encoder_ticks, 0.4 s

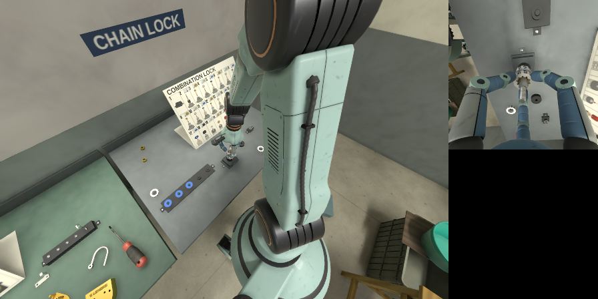R joints 29 11 132 13 34 -3, 288 -148 93, -1 8 -100, 80 -59 -5, 30, tips 0 -23 146, 21 12 146, -19 11 146. Torso joints 282. Base. Camera 23 159 672, 41 -41 -82, -71 -71 0
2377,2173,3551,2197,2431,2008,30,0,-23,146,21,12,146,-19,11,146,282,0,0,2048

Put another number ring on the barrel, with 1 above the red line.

2343,2163,3569,2120,2392,2107,15,0,-9,140,2,4,137,0,2,137,282,0,0,2048
